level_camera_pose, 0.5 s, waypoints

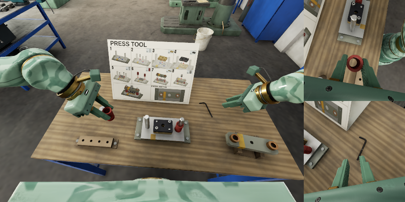R 313 411 290, -34 87 36, 71 -1 70, 24. L -156 370 221, 47 88 -3, -6 0 -100, 31. Base. Head 0 54. Camera 553, 0 81 59, 100 0 0
R578603323466587536571499570024 L461593305547588497494500400031 B500500500 E500500

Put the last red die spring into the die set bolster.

L489589308548587488476500403000
